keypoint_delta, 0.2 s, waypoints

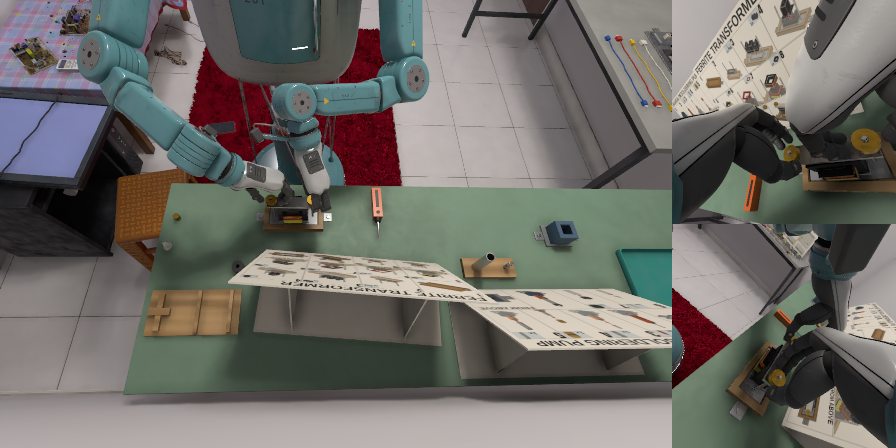R -113 657 369, 0 100 1, 100 0 4, 30, tips 15 24 124, 24 69 125, 7 69 125. L -16 657 371, 0 100 0, -49 0 87, 29, tips 16 -25 124, 24 -69 125, 6 -69 125. Base. Camera 1558, 5 90 42, 100 -6 0

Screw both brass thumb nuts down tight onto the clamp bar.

R500501500504500500495501499t500500501i500499500m500500500 L500502499498499505502499497t500499500i500501500m500500500 B500500500
